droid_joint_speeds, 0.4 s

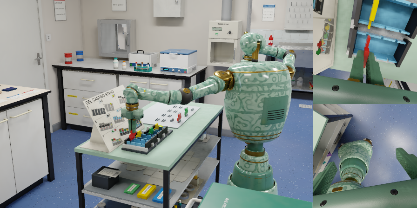R joints 118 51 -89 115 -113 124 -156, 409 -216 237, 0 0 -100, 0 -100 0, 110. L joints 122 116 -80 40 103 -127 -81, -8 822 103, 0 1 -100, -73 -69 0, 7. Torso joints 328. Base. Camera -1635 1361 741, 89 -37 -28, -38 -92 0

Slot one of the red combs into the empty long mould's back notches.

[0.00, 0.00, 0.00, 0.00, 0.00, 0.00, 0.00, 0.00, 0.06, 0.01, -0.09, -0.01, -0.03, 0.08, -0.04, 1.00, 0.000, 0.000, 0.000, 0.000]
